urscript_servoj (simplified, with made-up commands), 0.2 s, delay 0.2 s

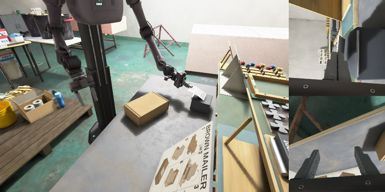R joints -46 -3 14 123 -19 -46 7, 311 -279 155, 50 -1 -87, 0 100 -1, 63. L joints 3 26 -34 57 23 24 128, 577 281 124, 98 -16 -14, -14 2 -99, 0. Torso joints 939. Base. Camera 951 -505 605, -59 58 -56, 70 71 0
right: servoj([-0.8003, -0.0475, 0.2525, 2.1388, -0.3260, -0.7960, 0.1246])
right: rq_move(110)
left: servoj([0.0610, 0.4483, -0.5933, 0.9974, 0.3987, 0.4245, 2.2365])
left: rq_move(255)
set_torso([0.939])
set_base([0.000, 0.000, 0.0000])

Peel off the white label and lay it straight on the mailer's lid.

right: servoj([-0.7993, -0.0473, 0.2515, 2.1387, -0.3242, -0.7973, 0.1236])
left: servoj([-0.1090, 0.5053, -0.6445, 1.3354, 0.4227, 0.2746, 2.1284])
set_base([0.000, 0.000, 0.0001])
